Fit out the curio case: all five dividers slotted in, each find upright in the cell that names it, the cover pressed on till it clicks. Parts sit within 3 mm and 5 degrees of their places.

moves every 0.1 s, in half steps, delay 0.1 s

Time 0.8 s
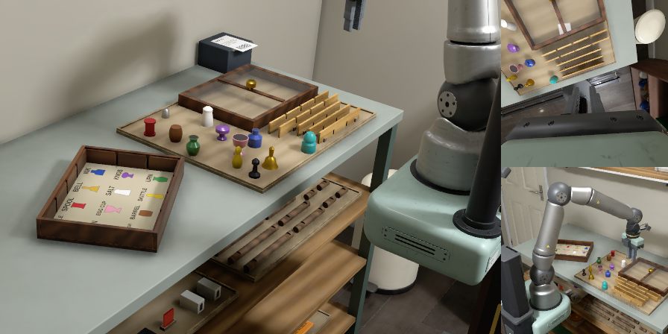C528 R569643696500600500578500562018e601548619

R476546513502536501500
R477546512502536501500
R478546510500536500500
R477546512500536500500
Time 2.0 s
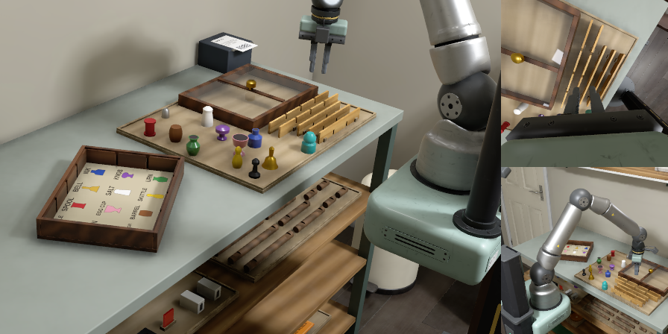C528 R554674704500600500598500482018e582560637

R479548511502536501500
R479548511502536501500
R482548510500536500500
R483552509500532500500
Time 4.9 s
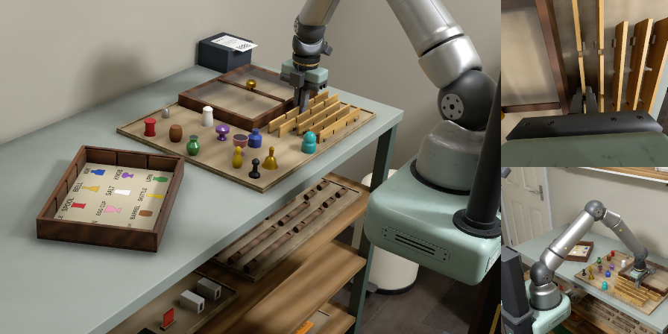C528 R547704708500600500582500443004e566579650

R498452499
R492428490
R479416476
R458432454500498500500
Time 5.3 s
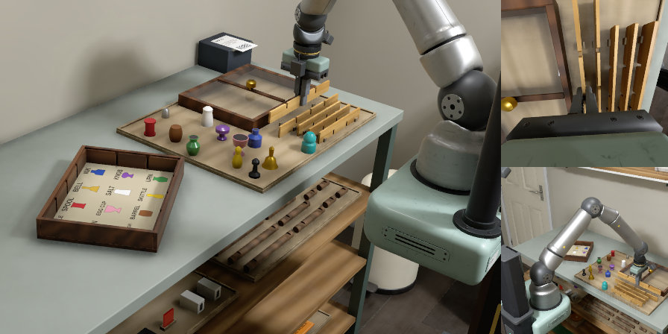C528 R546694707500600500582500443004e568573645

R438462432500496500500
R428484422500492500500
R426494418500490500500
R426500418498488499500
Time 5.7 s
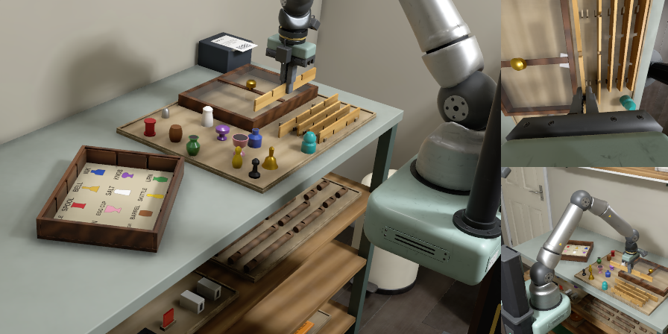C528 R533684694500600500584500446004e566566633

R426502418498488499500
R427500419500490500500
R427500419500488500500
R426500418500488500500
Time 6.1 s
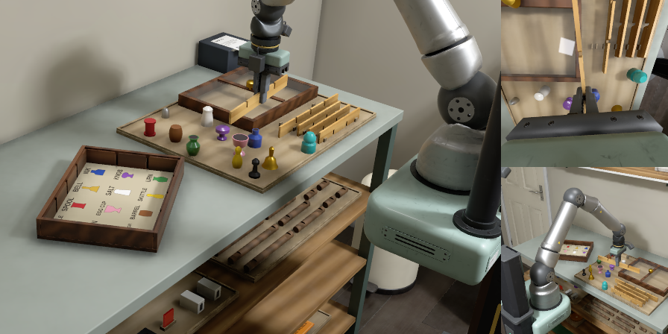C528 R517684676500600500588500453004e561566624

R426500418500488500500
R426500418499488502500
R426500421499490502500
R426500421500490500500
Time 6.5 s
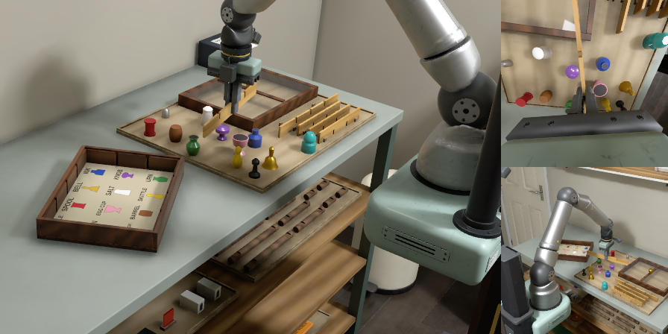C528 R500684657500600500592500462004e555567615

R427500419500488500500
R426500418500488500500
R427500419500488500500
R427500419499488502500
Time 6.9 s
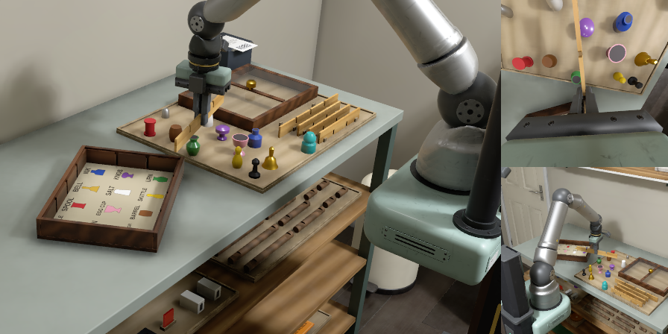C528 R484684640500600500595500470004e548571607

R426500418499488502500
R426500418502488501500
R426502418502488501500
R427500419500490500500
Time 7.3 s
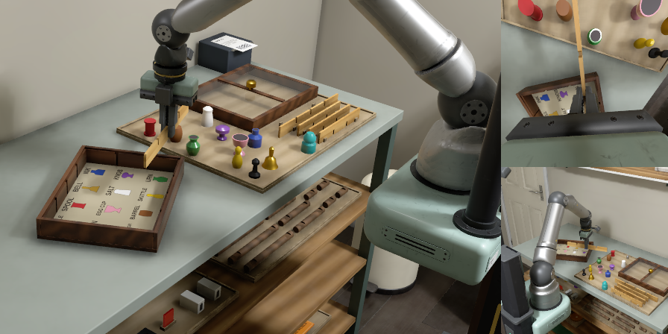C528 R467684621500600500598500479004e541577599

R427500419500490500500
R427502419499488502500
R428506422499488502500
R436514431
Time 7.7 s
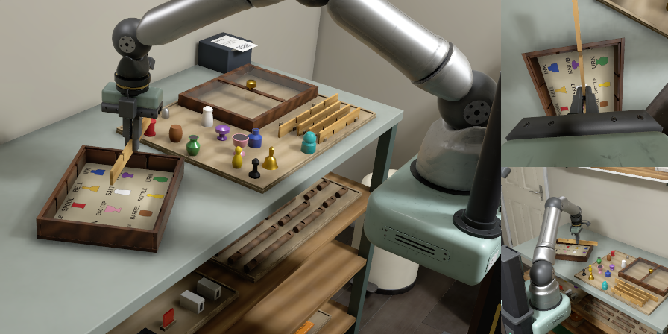C528 R451684603500600500599500487004e532588592

R450522444500496500500
R469526465
R484524484499500502500
R494514494
